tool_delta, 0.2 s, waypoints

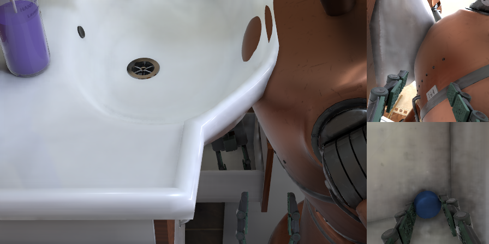R 117 1289 1088, 20 95 -23, 98 -17 14, 44. L 131 878 680, 1 -82 57, 100 -4 -7, 71. Camera 1476, -2 70 72, 100 3 0

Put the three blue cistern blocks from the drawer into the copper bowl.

R505501476503502499490
